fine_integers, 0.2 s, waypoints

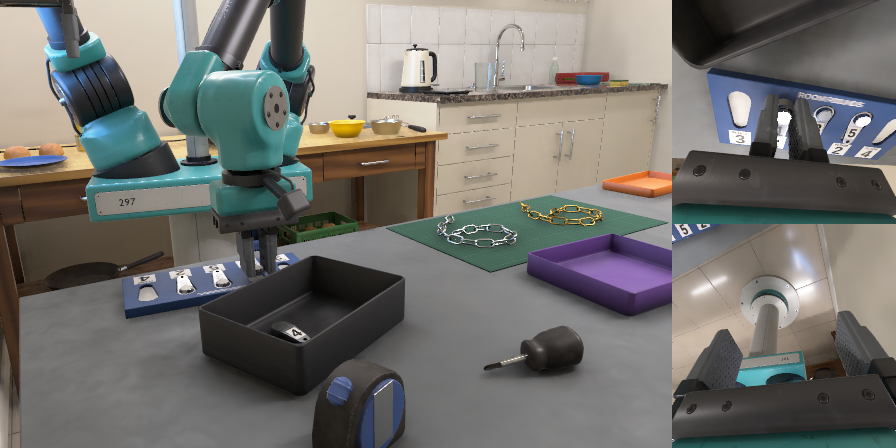R 527 -228 1076, 0 0 -100, 0 -100 0, 94. L 684 18 815, 0 0 -100, 9 -100 0, 14. Camera 1302 -77 1046, -91 29 -29, 31 95 -2
52670,-22790,107559,-31416,-1,0,9400,68440,1790,81530,-31368,-1417,-58,1429

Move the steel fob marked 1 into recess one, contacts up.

52669,-22786,107563,-31416,-1,-1,9400,68440,1790,81130,-31369,-1420,-71,0
